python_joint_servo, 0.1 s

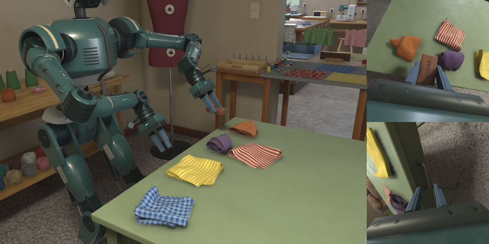R joints 65 18 -103 110 24 -87 13, 420 -10 805, 59 0 -81, -81 1 -59, 30. L joints 77 52 -92 116 -141 69 75, 526 196 917, 64 0 -77, 0 -100 0, 39. Torso joints 389. Base. Camera 1148 -985 1362, -51 78 -35, 84 55 -2
right.servo_j([1.139, 0.307, -1.800, 1.926, 0.424, -1.512, 0.223])
right.gripper.move(0.030)
left.servo_j([1.350, 0.899, -1.603, 2.032, -2.458, 1.210, 1.315])
left.gripper.move(0.039)
torso.move(0.389)
base.move(0.000, 0.000, 0.000)

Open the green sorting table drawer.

right.servo_j([1.112, 0.305, -1.843, 1.906, 0.339, -1.498, 0.260])
left.gripper.move(0.030)
